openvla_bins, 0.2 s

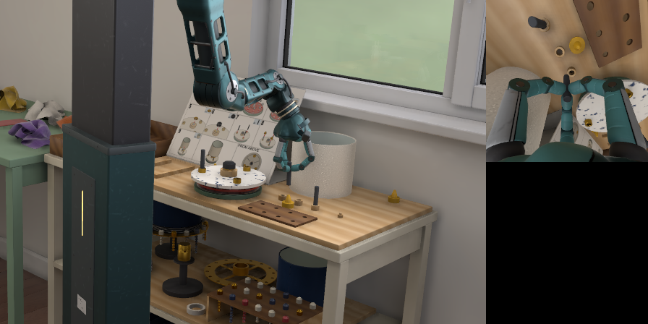R 125 26 2187, -6 97 25, -98 -10 16, 7, tips 0 -11 135, 10 6 136, -11 6 136. Base. Camera 1449, 6 -97 -25

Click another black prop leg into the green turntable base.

104 111 152 128 128 129 0 128 128 128 128 128 128 128 128 128 128 128 128
